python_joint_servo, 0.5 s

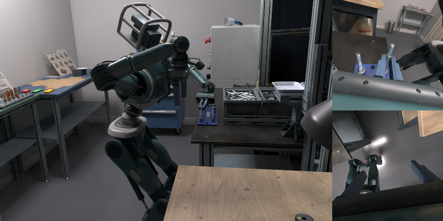R joints -1 107 31 117 -60 107 -144, 309 -368 1098, 0 0 -100, 0 -100 0, 110. L joints 86 82 -116 121 -21 48 -107, 305 167 894, -8 -94 -33, -100 9 0, 11. Torso joints 332. Base. Camera 575 -1472 1410, -27 91 -30, 96 27 -4
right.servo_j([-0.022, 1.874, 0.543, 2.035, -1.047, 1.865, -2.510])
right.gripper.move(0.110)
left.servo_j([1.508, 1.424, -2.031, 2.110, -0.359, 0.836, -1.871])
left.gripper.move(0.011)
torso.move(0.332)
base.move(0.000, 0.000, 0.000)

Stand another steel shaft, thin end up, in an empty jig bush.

left.servo_j([1.483, 1.412, -2.034, 2.097, -0.337, 0.832, -1.909])
left.gripper.move(0.000)
